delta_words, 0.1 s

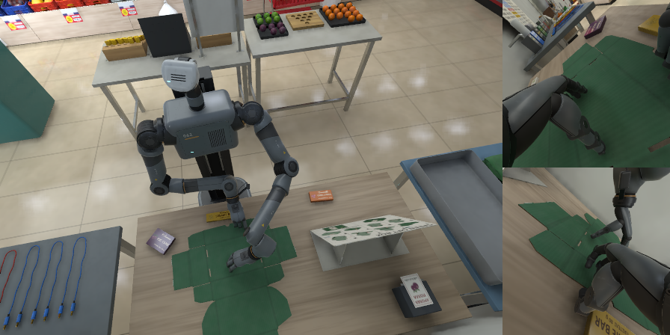R -93 1188 448, 4 99 -15, 24 -15 -96, 26, tips 17 17 107, 27 76 109, 6 44 75, -13 40 67. L -85 1174 265, 0 100 0, 97 0 25, 96, tips 17 13 122, 29 -106 123, 6 -107 125, -18 -107 121. Base. Camera 1975, -3 83 55, 100 4 0

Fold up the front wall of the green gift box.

R right 0 open 1t500499501i500500500m500500500r500500500 L down 4t500500500i500500500m500500500r500500500
